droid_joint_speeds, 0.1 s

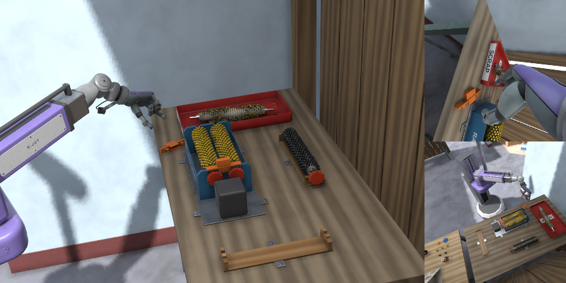R joints -24 95 62 -40 -56 -11, 698 145 98, 30 -67 -68, 88 47 -7, 40, tips 15 7 122, 15 88 122, 6 36 86, -8 31 79, -18 32 70. Torso joints 510. Base. Camera -60 -1506 1042, 44 75 -50, 83 -55 -8

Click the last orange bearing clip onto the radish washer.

[-0.14, -0.15, 0.111, -0.62, -0.43, 0.86, 0.57, 0.000, 0.000, 0.000, 0.000, 0.000, 0.000, 0.000, 0.000, 0.000, 0.000, 0.000, 0.000, 0.000, 0.000, 0.000, 0.000, 0.000, 0.000, 0.00]
